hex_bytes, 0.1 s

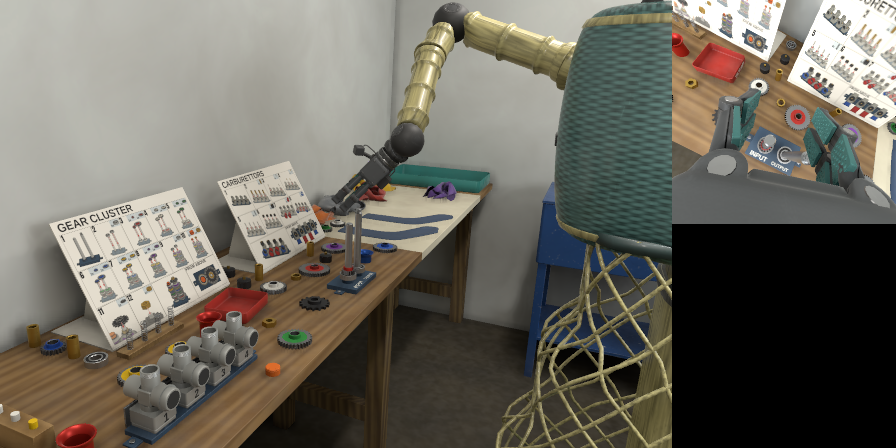R 30 349 1448, -68 72 15, 21 0 98, 69. Base. Camera 601, 1 28 96, 100 -2 0

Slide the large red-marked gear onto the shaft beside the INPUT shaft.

83885686A89D7FF75D239800800800
